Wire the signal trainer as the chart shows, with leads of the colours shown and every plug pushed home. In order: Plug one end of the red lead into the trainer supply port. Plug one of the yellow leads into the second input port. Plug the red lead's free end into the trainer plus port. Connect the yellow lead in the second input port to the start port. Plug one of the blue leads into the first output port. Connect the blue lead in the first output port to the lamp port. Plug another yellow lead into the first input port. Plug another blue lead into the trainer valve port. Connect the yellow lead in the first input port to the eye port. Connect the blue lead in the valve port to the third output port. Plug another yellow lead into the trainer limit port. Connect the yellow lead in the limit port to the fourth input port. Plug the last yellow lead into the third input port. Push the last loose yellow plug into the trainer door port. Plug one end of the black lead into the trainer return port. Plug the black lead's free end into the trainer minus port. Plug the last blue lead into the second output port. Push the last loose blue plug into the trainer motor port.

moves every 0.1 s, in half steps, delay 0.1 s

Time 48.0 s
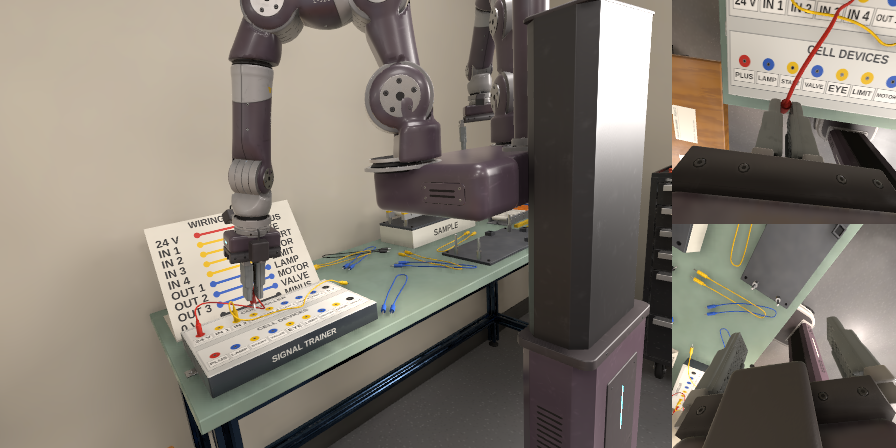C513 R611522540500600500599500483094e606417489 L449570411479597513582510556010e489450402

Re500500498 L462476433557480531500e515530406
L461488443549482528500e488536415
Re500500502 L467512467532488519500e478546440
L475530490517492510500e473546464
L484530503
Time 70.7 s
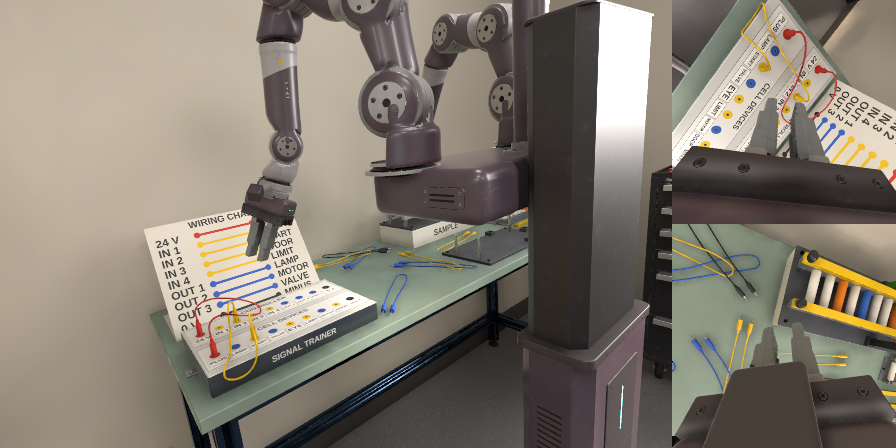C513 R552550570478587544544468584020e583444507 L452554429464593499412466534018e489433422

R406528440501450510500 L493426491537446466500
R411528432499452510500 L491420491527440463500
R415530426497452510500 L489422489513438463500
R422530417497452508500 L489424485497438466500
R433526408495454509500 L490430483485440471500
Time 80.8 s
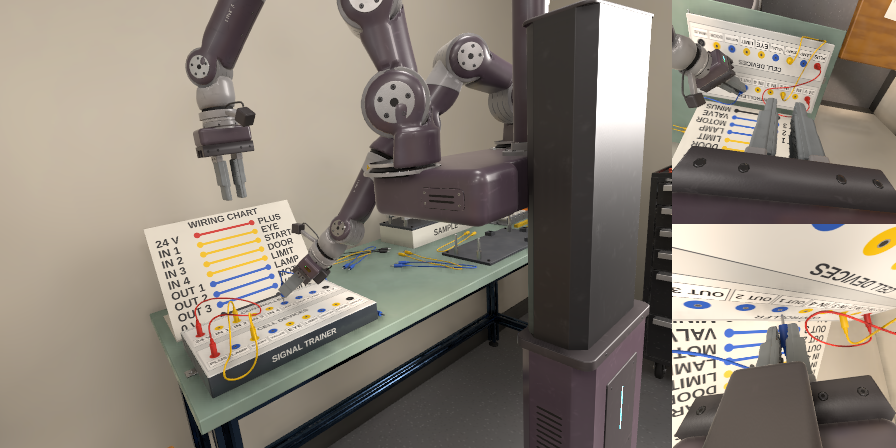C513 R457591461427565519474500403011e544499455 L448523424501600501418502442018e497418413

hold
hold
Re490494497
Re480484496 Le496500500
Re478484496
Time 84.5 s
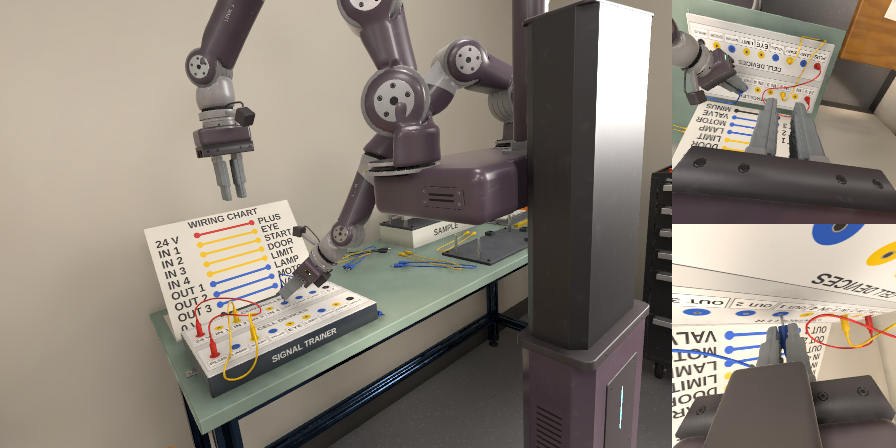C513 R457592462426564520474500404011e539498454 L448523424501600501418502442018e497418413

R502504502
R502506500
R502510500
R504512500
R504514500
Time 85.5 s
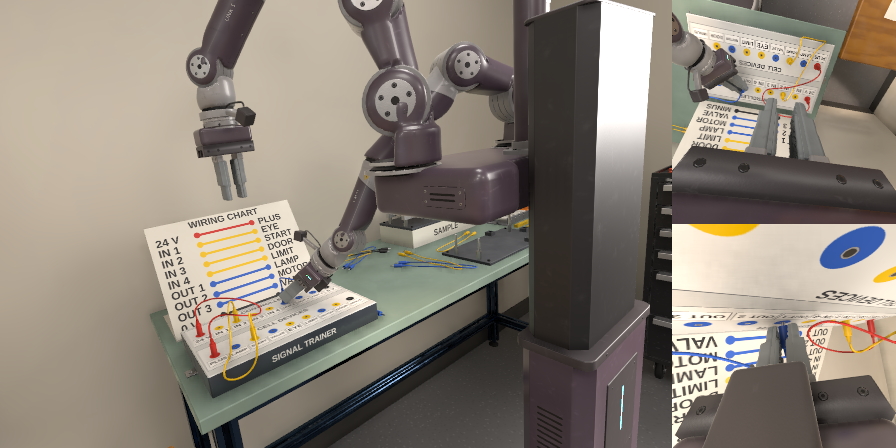C513 R457595462426563521473501404011e539501454 L448523424501600501418502442018e497418413

hold
hold
hold
hold
hold
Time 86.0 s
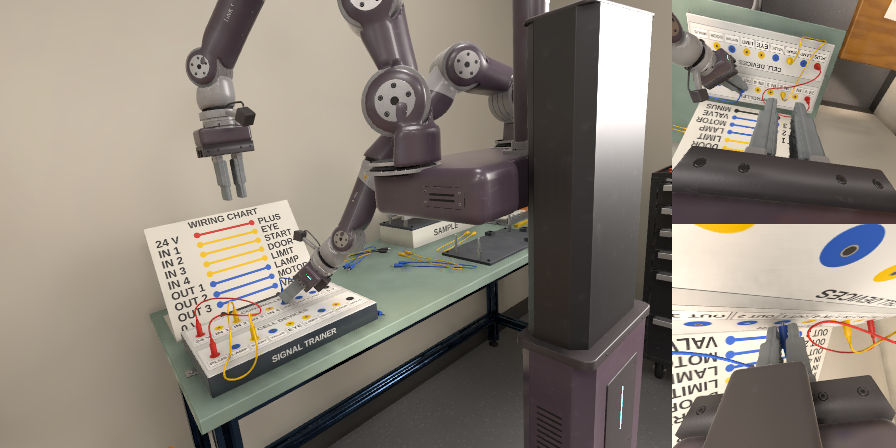C513 R457595462426563521473500404011e539501454 L448523424501600501418502442018e497418413

R502500500500500502510
R502500500500500502507
R502500500500500500500
hold
hold
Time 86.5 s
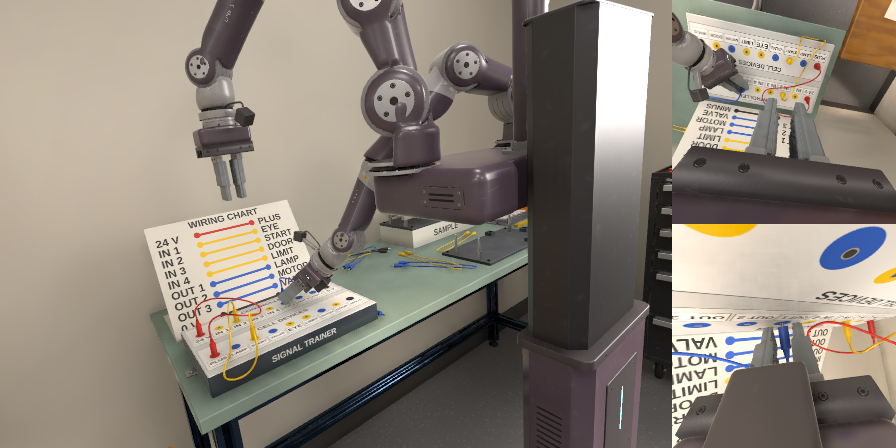C513 R457595462425563521473500404021e539501454 L448523424501600501418502442018e497418413

hold
hold
hold
R502488500
R502480500
hold
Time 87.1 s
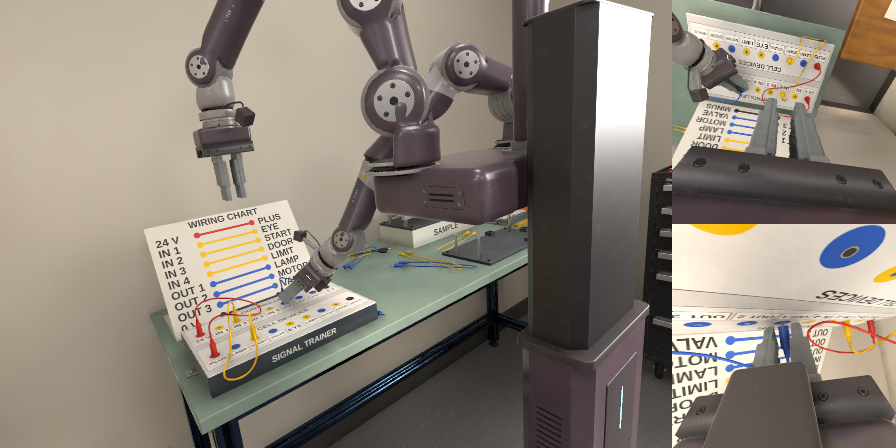C513 R457594462425563521473500404018e539499454 L448523424501600501418502442018e497418413

hold
hold
R502498500500500500482
hold
hold
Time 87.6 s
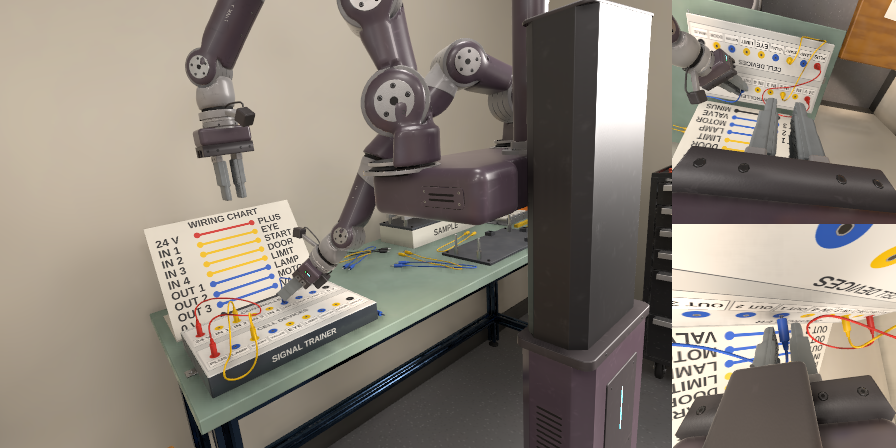C513 R457593462425563521473500404011e539499454 L448523424501600501418502442018e497418413

hold
hold
hold
R504500502
R504504502
R504510502
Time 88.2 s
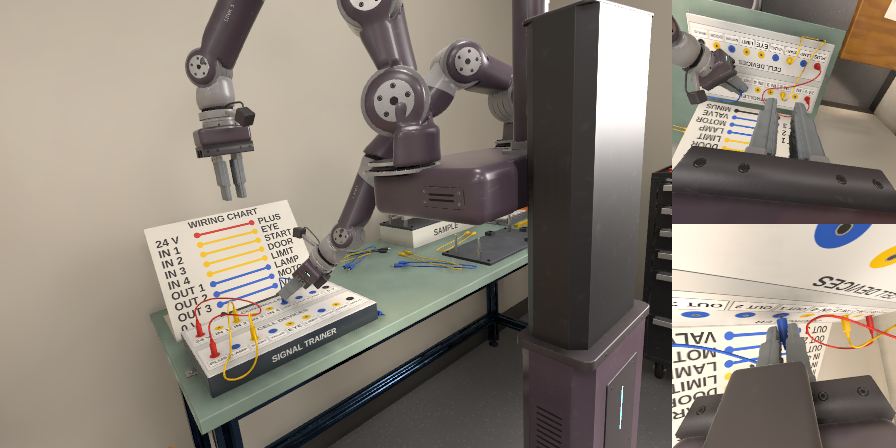C513 R457593462425563521473500404011e539499454 L448523424501600501418502442018e497418413

R504514502
R504518502
R506522501
R506524501
R508522501
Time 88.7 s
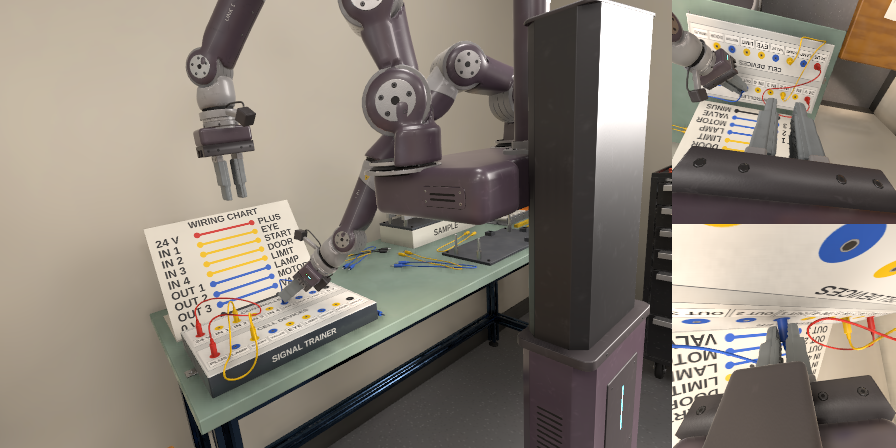C513 R457594462424561521473500404011e540502454 L448523424501600501418502442018e497418413

hold
R506522501
R504522502
R504522500
hold
R506522497
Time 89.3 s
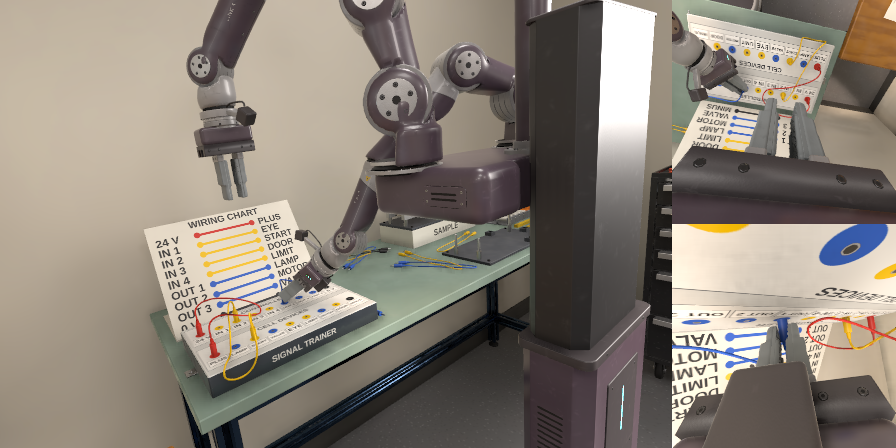C513 R457594462424561522473500404011e540502454 L449523424501600501418502442018e496418413

R508522499
hold
hold
R506520499
R506516499
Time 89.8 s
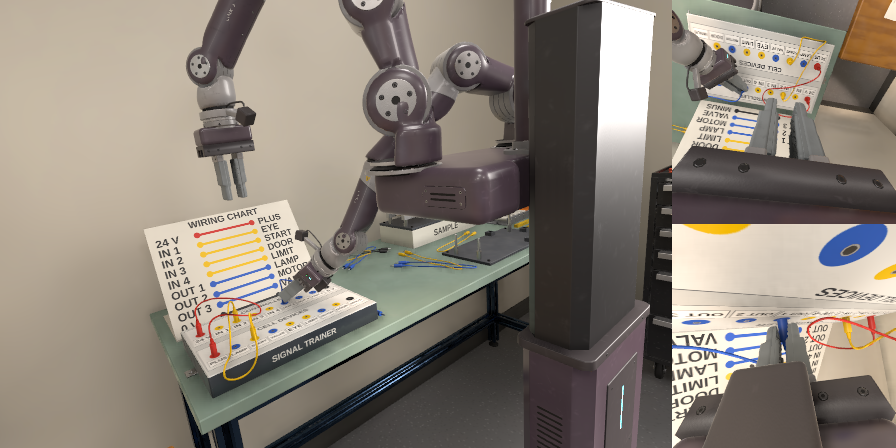C513 R457594462423560522473501404011e540502454 L448523424501600501418502442018e496418413

R504512500
R504508500
R504506500
hold
hold
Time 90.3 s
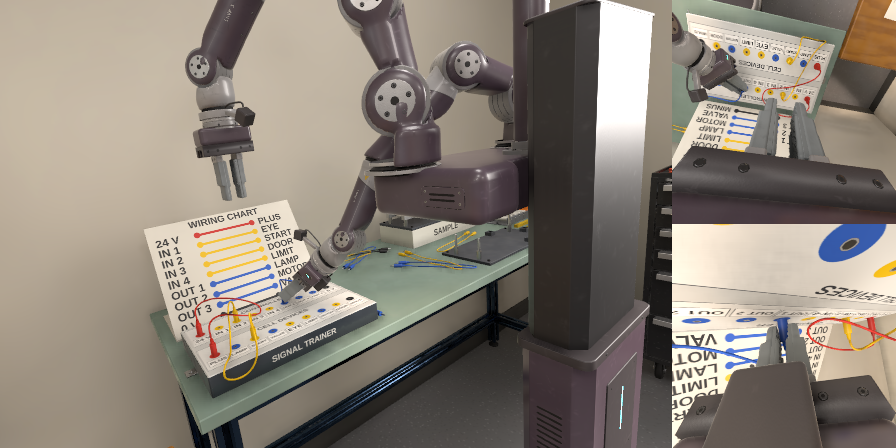C513 R457594462425562521473501404011e539501454 L448523424501600501418502442018e497418413

R502498500500500500500
hold
hold
hold
R502498500500500500510
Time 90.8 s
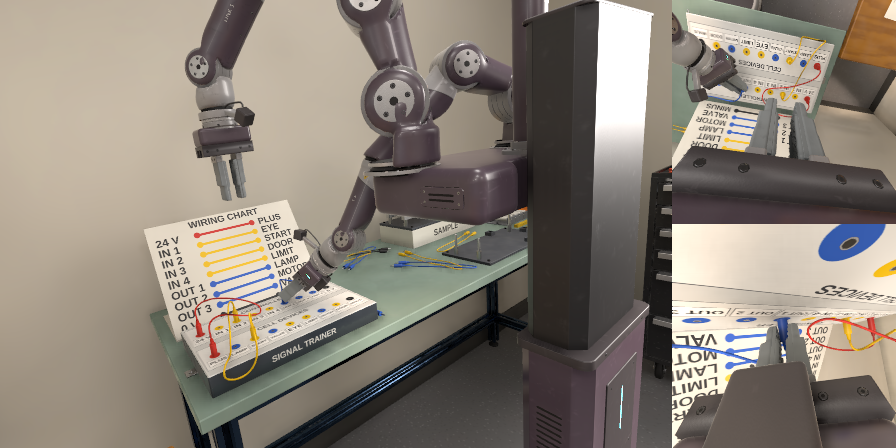C513 R457594462425562521473501404011e539501454 L448523424501600501418502442018e497418413

R502498500500500500507
hold
hold
R504496500
R512492497
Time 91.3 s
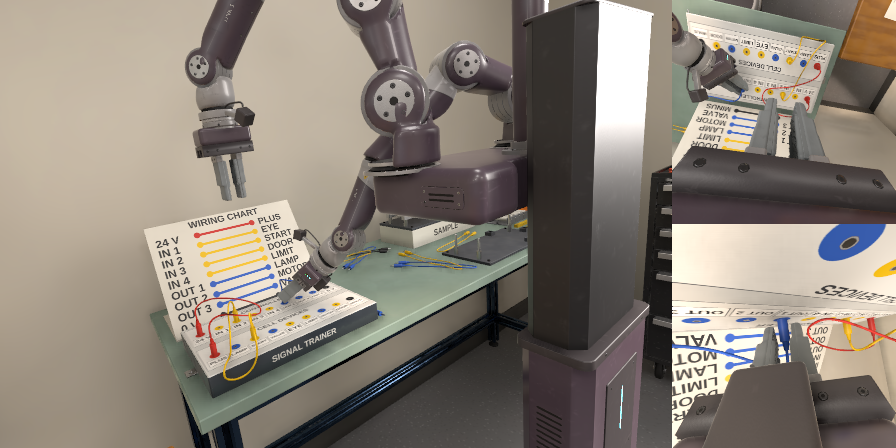C513 R457594462425562521473501404018e539500454 L448523424501600501418502442018e497418413

R522480494498500498500
R531460493
R537440492500500500509
R540428494500502498500
R540424502496510496500
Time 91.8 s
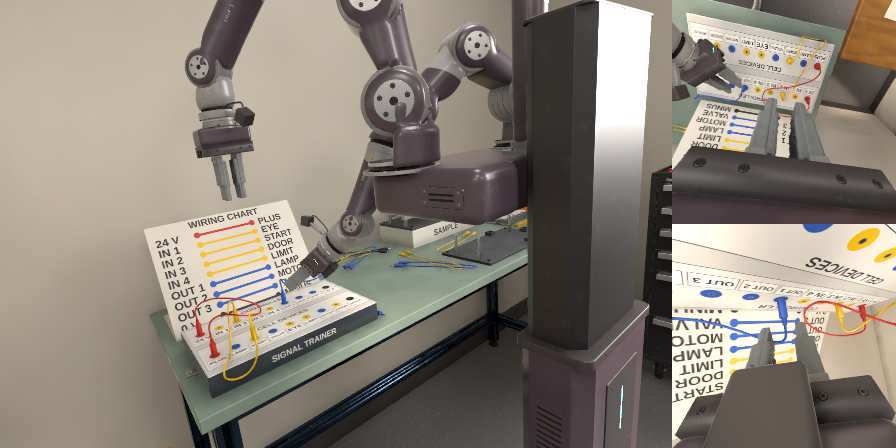C513 R464584460425563521473500404027e543491453 L448523424501600501418502442018e497418413

R546434522489524491500
R554452541482538484500
R560472557478550478500
R564488564475558474500
R566498564473560474500
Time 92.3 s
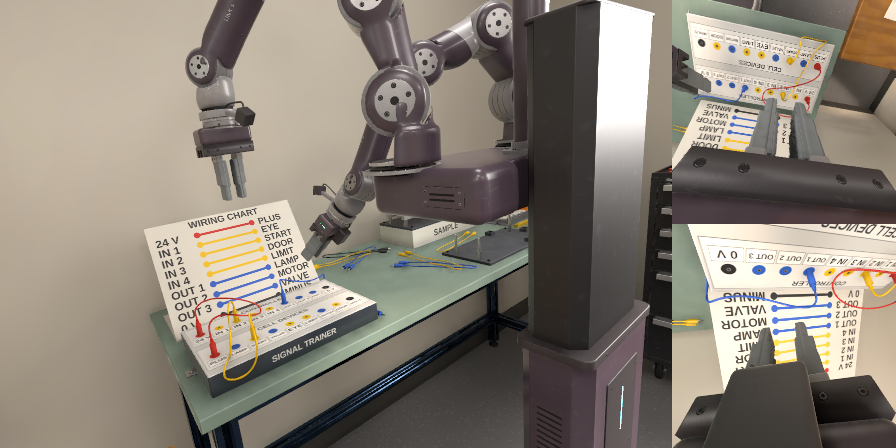C513 R479571471446577533440491421027e546466456 L448523424501600501418502442018e497418413

R568506564473560474500
R568518562473560474500
R566534556474556476500
R555554547478548480500
R544572536482538484500
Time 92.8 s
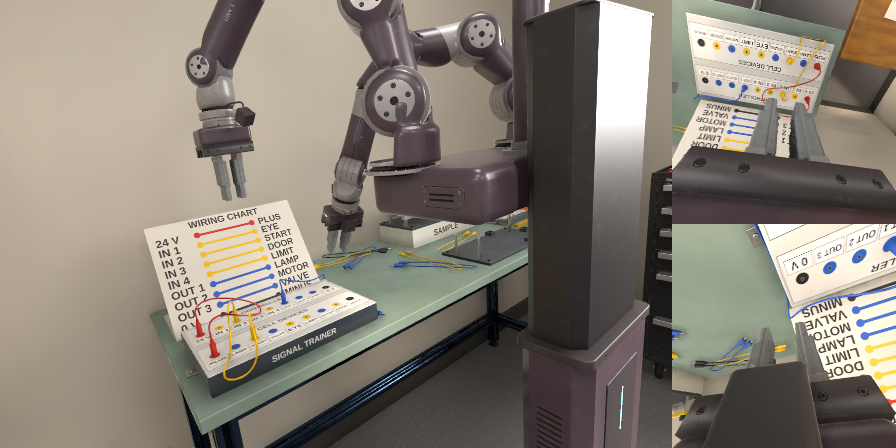C513 R493576485478592532409493459027e539460464 L448523424501600501418502442018e497418413

R535586527487530487500
R528586521491522491500
R519564514493516495500
R513538507496510496500
R506516503
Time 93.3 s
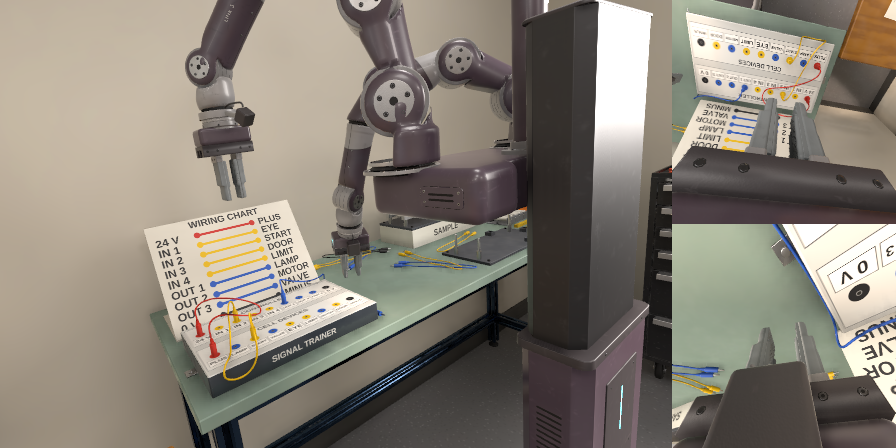C513 R500596491495596526402499482027e531475472 L448523424501600501418502442018e497418413

R504504500
hold
R502498500
R502494498500498500487
R503482492500496500500
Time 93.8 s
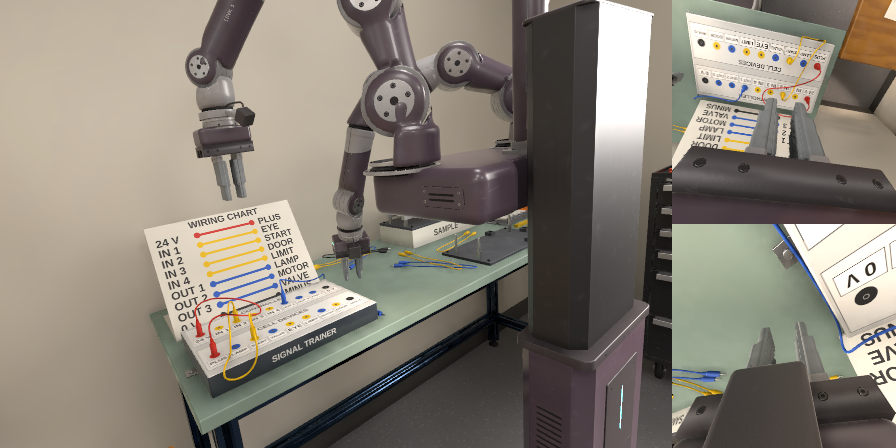C513 R500597491495597525402500482013e530477472 L448523424501600501418502442018e497418413

R502464484500494498500
R503438470500488496500
R504418457497482494500
R503414451497480492500
R503424445497478490500
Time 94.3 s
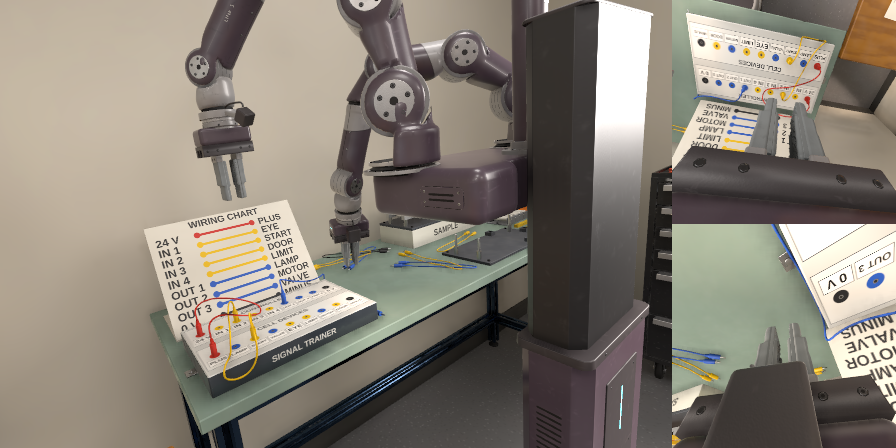C513 R500582484495597524404502472014e532465468 L448523424501600501418502442018e497418413

R504444431497472488500
R503466425497470488500
R504484439497476490500
R502494462497484492500
R502500482498492496500
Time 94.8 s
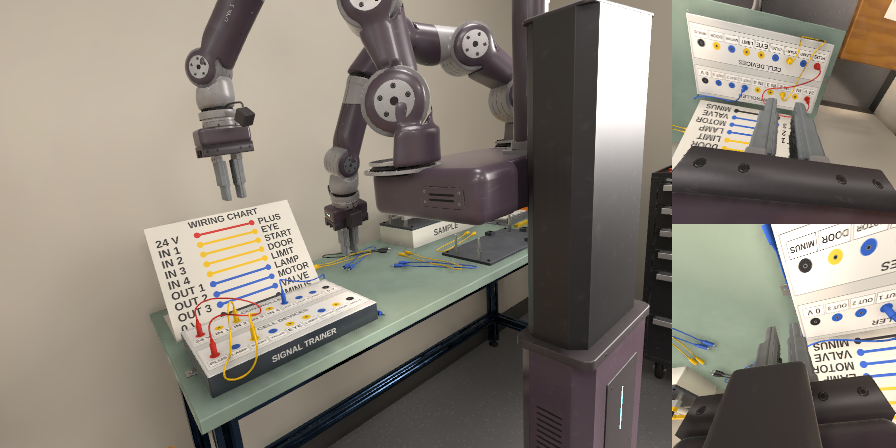C513 R500572468498598522414510451014e535454458 L448523424501600501418502442018e497418413

hold
hold
hold
B498499500
B491492500
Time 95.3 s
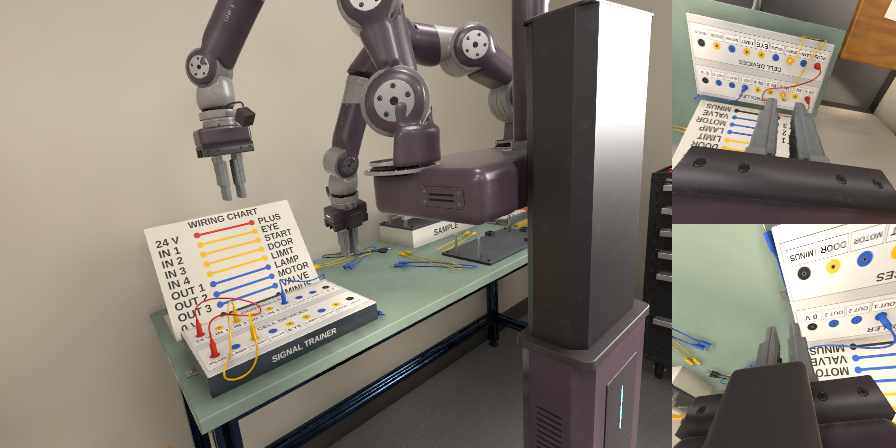C513 R500572467499598521415510449014e534454457 L448523424501600501418502442018e497418413

B479482500
B471474500
B469473500
B476479500
B488490500
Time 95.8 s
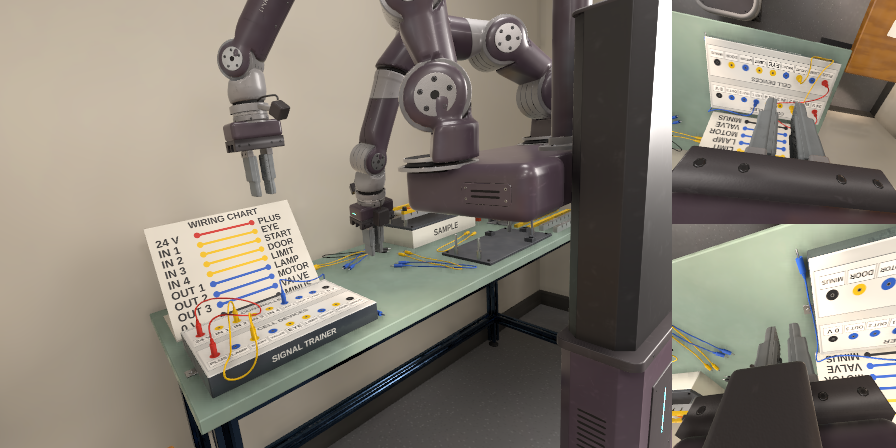C513 R518571463498598521415510449014e549453453 L466522420500600501418501442018e512417409

hold
hold
hold
hold
hold
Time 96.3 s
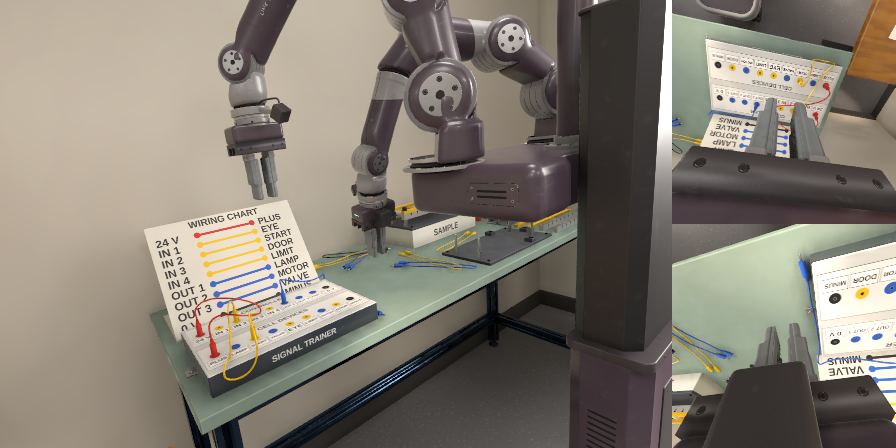C513 R517572463499598521415510449014e552454452 L465524420502600501418502442018e515418408

hold
hold
hold
hold
R503512494500498500500
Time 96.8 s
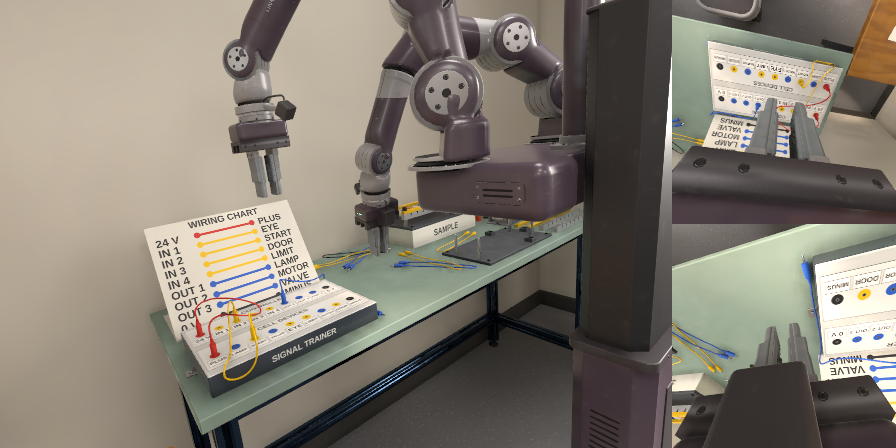C513 R518572462499598521415510449014e552454452 L465523420501600501418502442018e515418408

R505526486500494498500
R504548474498488496500
R501570464498484496500
R498584458497482494500
R498582458495482494500
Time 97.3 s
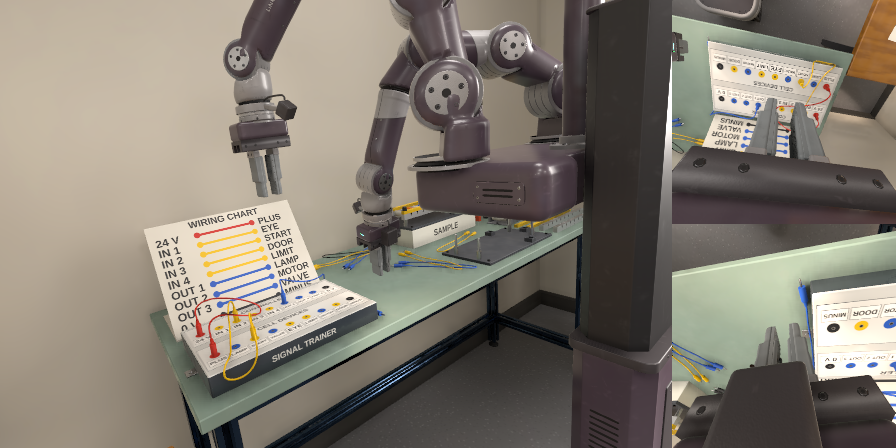C513 R518587455501598520421513440014e547468447 L466523420501600501418502442018e515418408

R501562468496486496500
R502538478498492500500
R503516490
R502504498498498500500
R502500500
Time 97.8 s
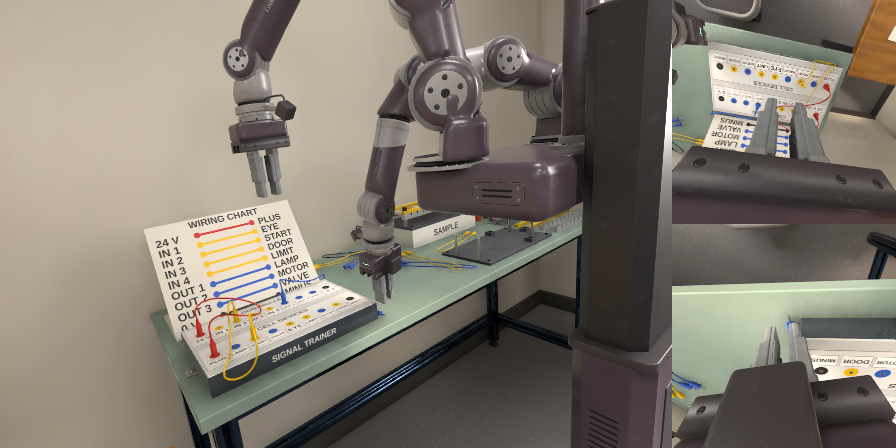C513 R518597450502598518426514434014e545477444 L466523420501600501418502442018e515418408

hold
hold
R506500497
R512500495
hold
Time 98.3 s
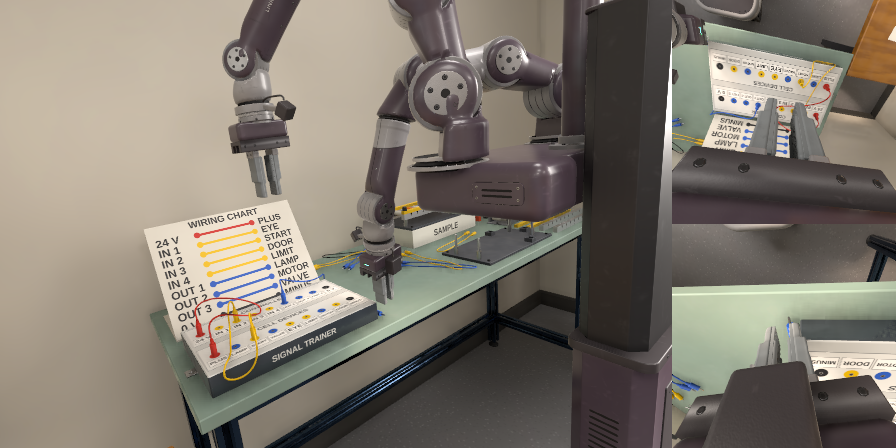C513 R519597450502598518426513434014e546477444 L466523420501600501418502442018e515418408

hold
hold
R502502500
R502504500
R502506500
R502506500
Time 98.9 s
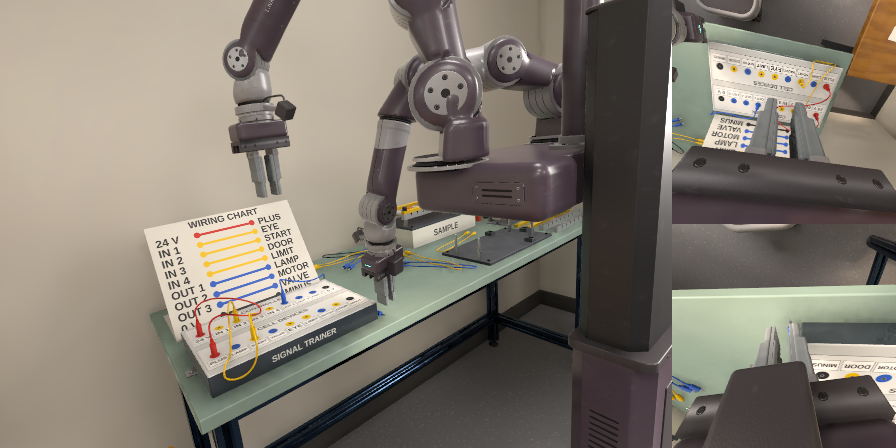C513 R519598449502598518426514434014e546477444 L466523420501600501418502442018e515418408

R502506500
R502506500
R504506500
R504506500
R502506500
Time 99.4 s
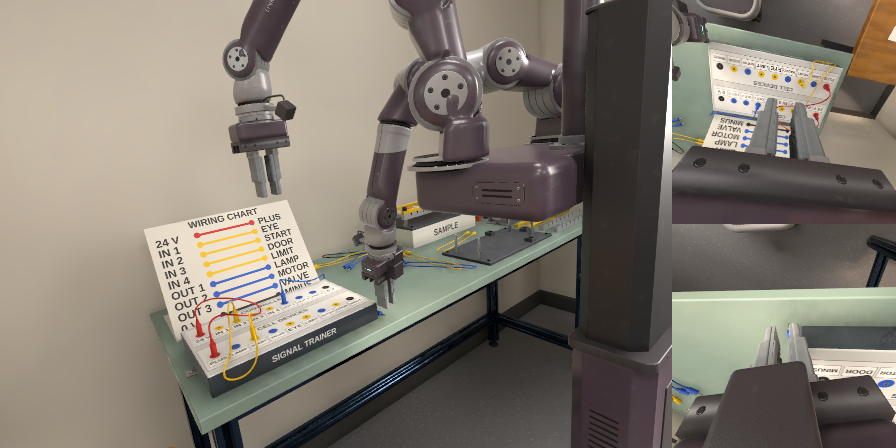C513 R519600449502598518426513434014e545479444 L466523420501600501418502442018e515418408

R502506500
R502506500
R502506500
R502506500
R502506500
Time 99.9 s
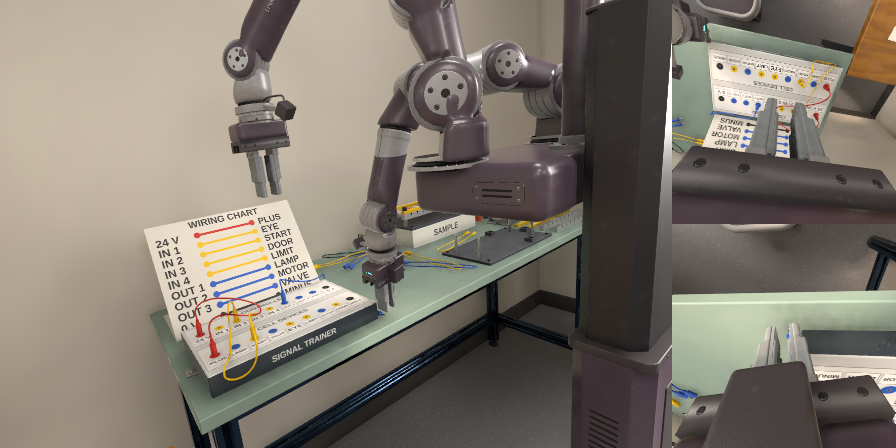C513 R519602449502598518426513434014e545481444 L466523420501600501418502442018e515418408

R502506502
R502506502
R502506500
R502506500
R502506500
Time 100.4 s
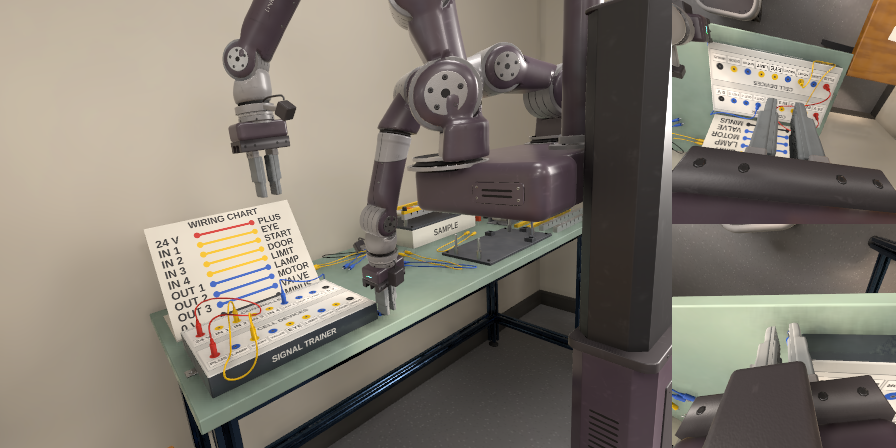C513 R519604450502598518426514434014e545483444 L466523420501600501418502442018e515418408

R504506500
R504506500
R502506500
R502506500
R502506500
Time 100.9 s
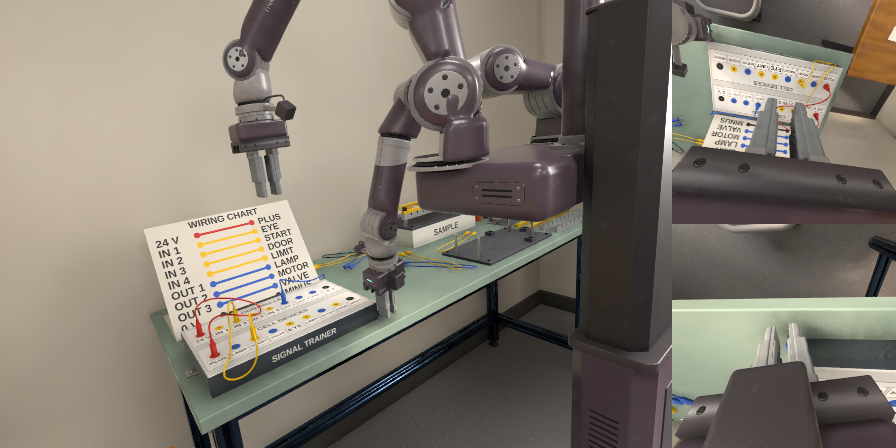C513 R519607450502598518426514434014e545485444 L466523420501600501418502442018e515418408

R502506500
R502506500
R502506500
R502506500
R502498500
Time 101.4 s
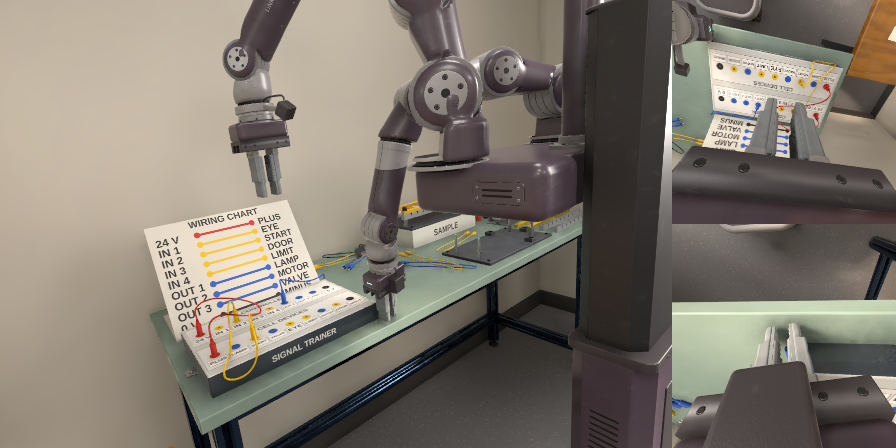C513 R519608450502598518426513434013e544487444 L466523420501600501418502442018e515418408

hold
hold
hold
hold
hold
R506498499
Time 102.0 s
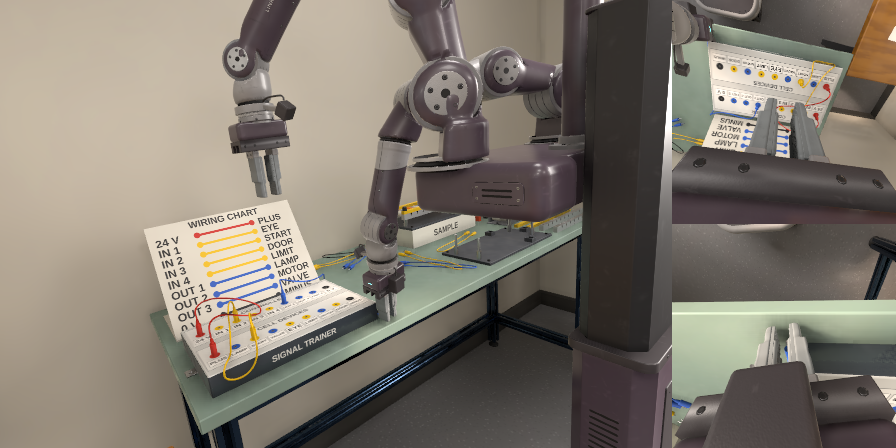C513 R519608449502598518426513434014e545487444 L466523420501600501418502442018e515418408

R506498497
hold
R504500500
hold
hold
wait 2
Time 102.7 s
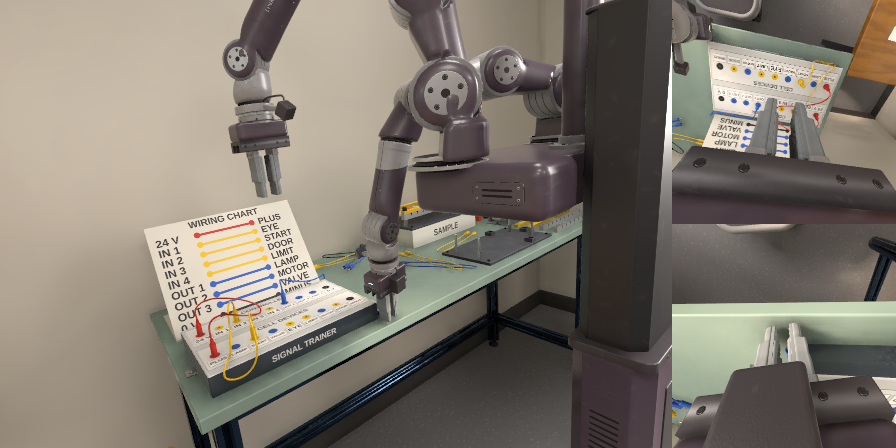C513 R519608449502598518426513434014e545487444 L466523420501600501418502442018e515418408

hold
R504500500
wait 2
R504502500
R504504500
R504506500
R504510500
R502498500
hold
R502500500
hold
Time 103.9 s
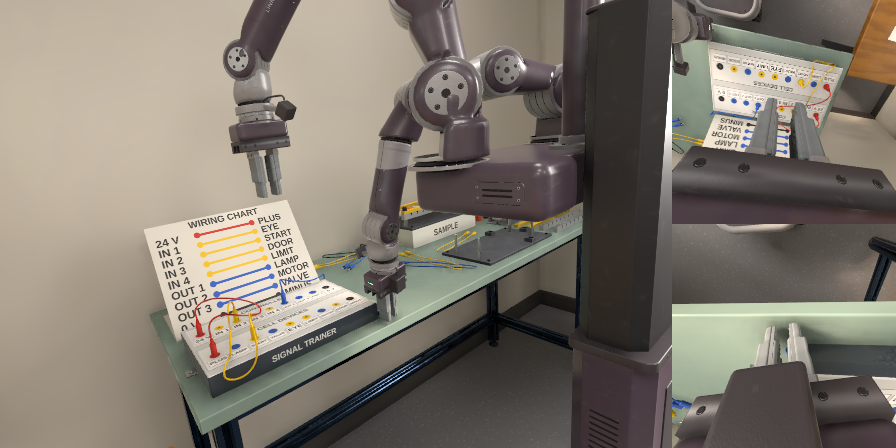C513 R519608449502598518426513434014e545487444 L466523420501600501418502442018e515418408

hold
hold
R504498502502500500500
R504498502502500500486
R502498500
hold
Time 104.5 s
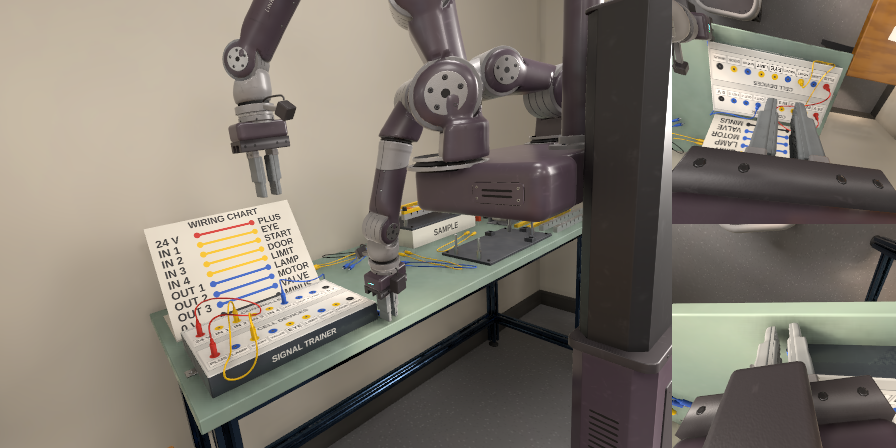C513 R520608449502598519426514434003e545487443 L466523420501600501418502442018e515418408

hold
hold
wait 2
R506490501500502500500
R511484505500506500500
R521484514500518500500
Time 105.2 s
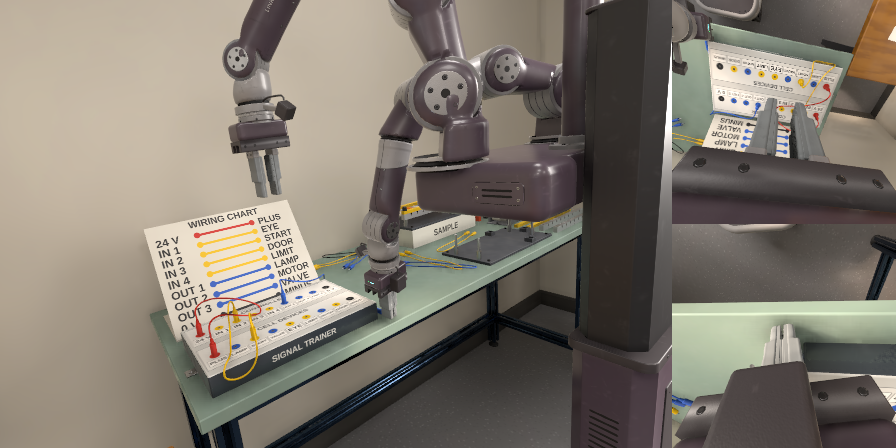C513 R520607450502598519426514435002e545486443 L466523420501600501418502442018e515418408

R528488521500530500500
R523492528500544500500
R513496531500554500500
R495498533500564500500
R485498534500570500500
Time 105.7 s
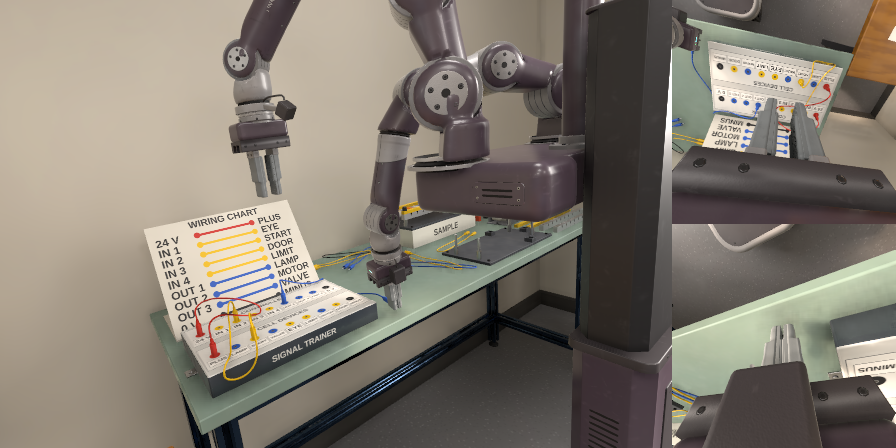C513 R524605456509598516407514467002e545483449 L466523420501600501418502442018e515418408

R483498534500572500500
R481498532500572502500
R481498530500570502500
R483498530500566502500
R483500528500560502500
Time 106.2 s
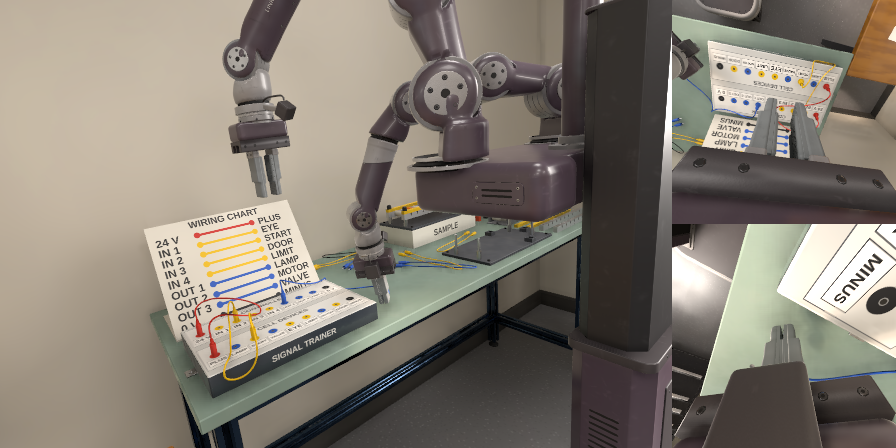C513 R518605466517598507409513539002e543488461 L466523420501600501418502442018e515418408

R486502523500552500500
R491504515498536500500
R495506509500520502500
R500508504500508502500
R502506500500502500511
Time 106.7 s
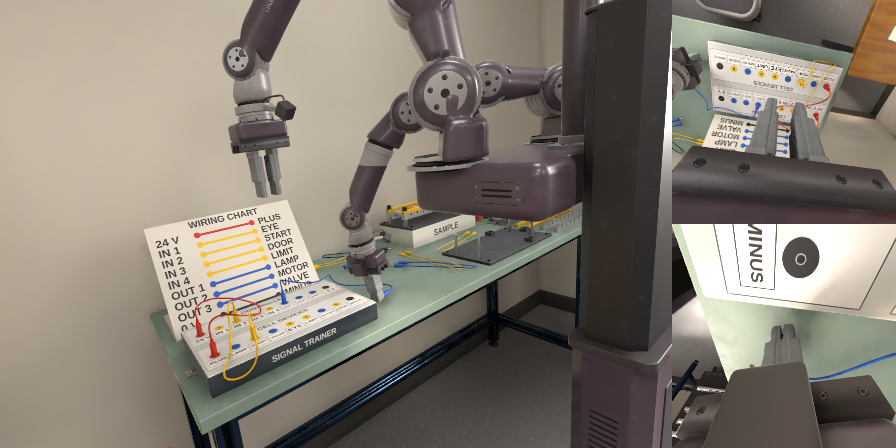C513 R515607470518598501424513564002e543492465 L466523420501600501418502442018e515418408

R502504500
R502500500
hold
R504496500
R504484500
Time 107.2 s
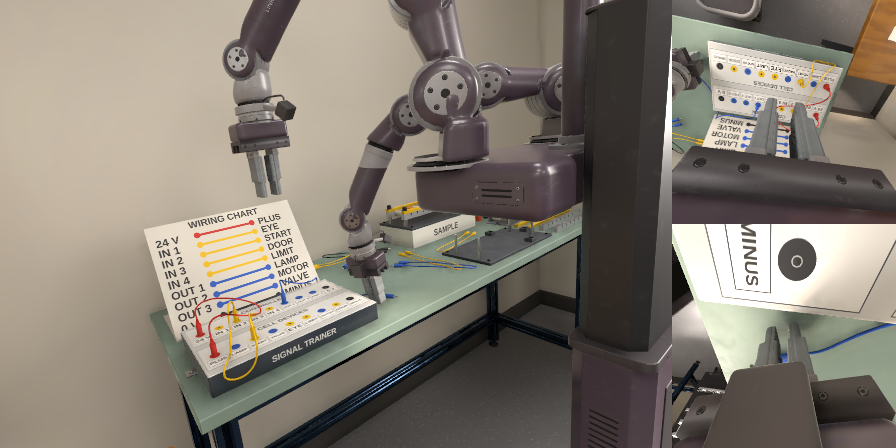C513 R515607470518598501424514564013e543492465 L466523420501600501418502442018e515418408

R502464498
R502440498
R504426500
R504434500
R504452500
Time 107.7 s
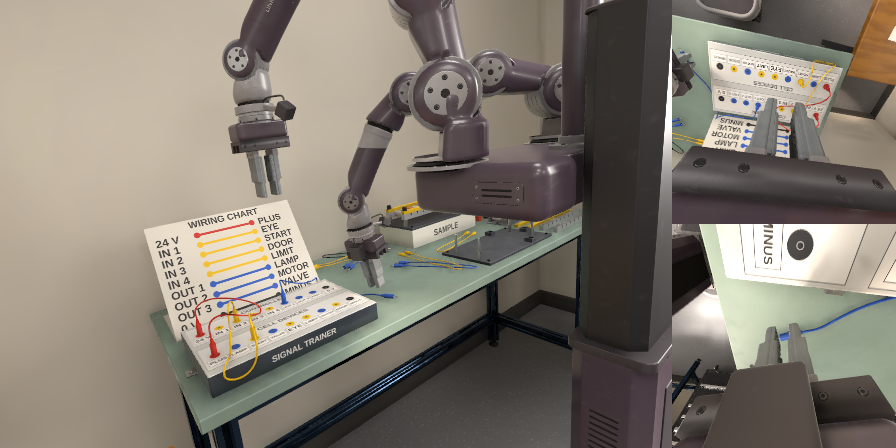C513 R515593469518598501424513564013e544478465 L466523420501600501418502442018e515418408

R502476500
R502492500
hold
hold
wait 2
R517490506500508502500 L488506501497508506500
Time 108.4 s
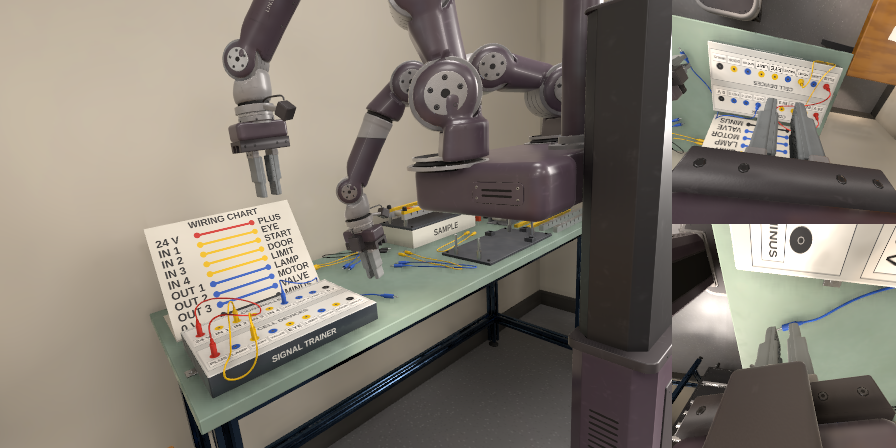C513 R515590469518598501424514564013e545476465 L466523420501600501418502442018e515418408

R532480517502520502500 L470516505491518513500
R551470529502532502500 L449526513484528520500
R568460538504542504500 L432534522480540526500
R580454543504550504500 L424542541483550530500
R587450546504556502500 L425544561485554534500
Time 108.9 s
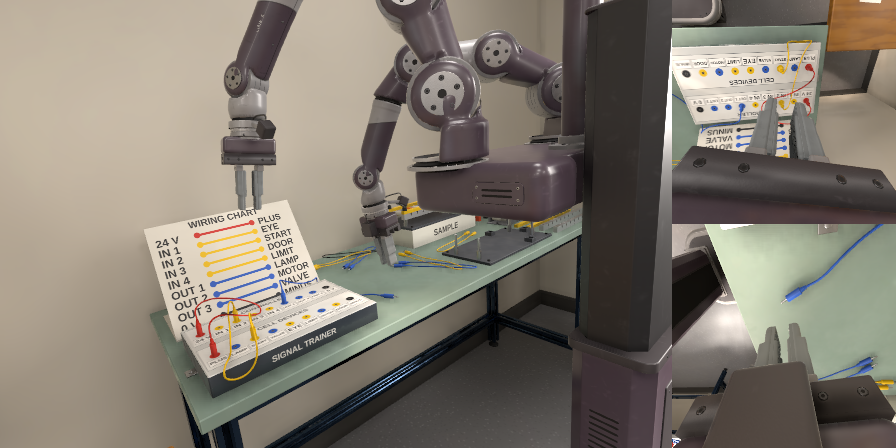C513 R530581478515599498448509585013e551461472 L450532425482598491407480470018e506424415

R591448550504558502500 L435542580491556531500
R591448550504558502500 L449540595496558526500
R587450546504556502500 L467538601502558522500
R585450546504554500500 L484536604504556518500
R587450546504554500500 L497532601505552514500
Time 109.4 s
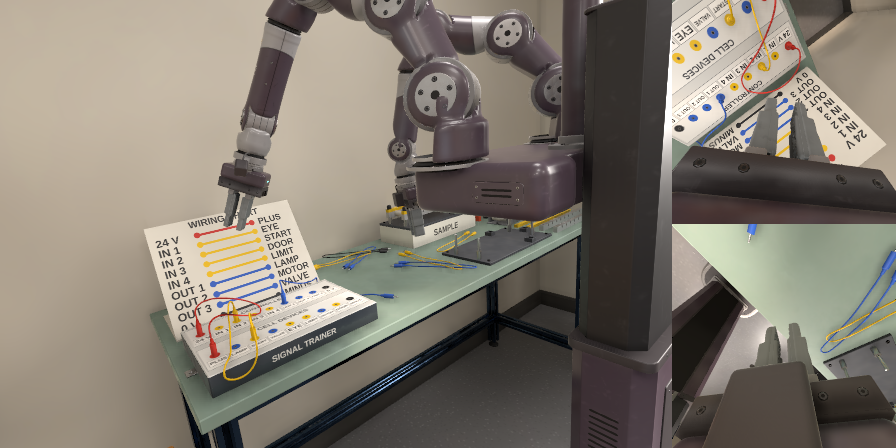C513 R550569489510599495493506600013e564447482 L438542447460592501410460516018e499433425

R589450548504556502500 L509530600507550509500
R591448550504558502500 L525532600509550505500
R591448550504556500500 L538532601508552501500
R589450548504554498500 L552534600506554497500
R585452546504554498500 L563534595505554493500
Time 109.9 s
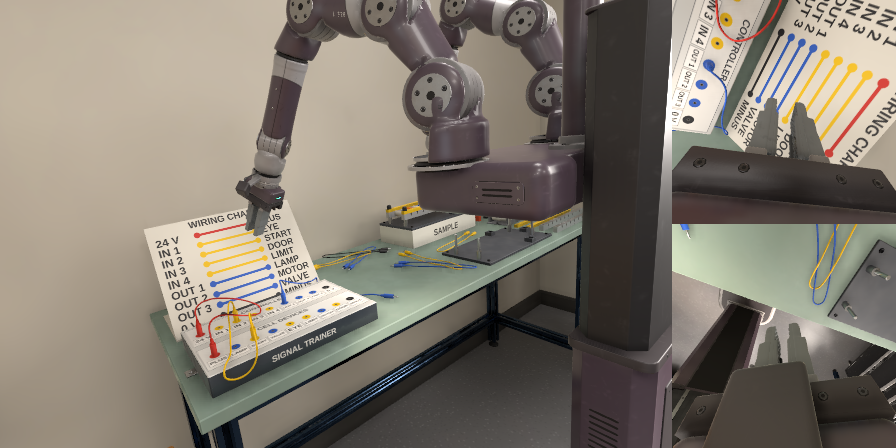C513 R575554504505600494548503588013e589431491 L445553476464589527430455556018e497444437

R585450548504556500500 L572534584505552491500
R589448550504556500500 L579532571505550489500
R589450548504554498500 L592532562503552486500
R585452546504554498500 L603536551499554484500
R585450548504554498500 L610536538496554480500
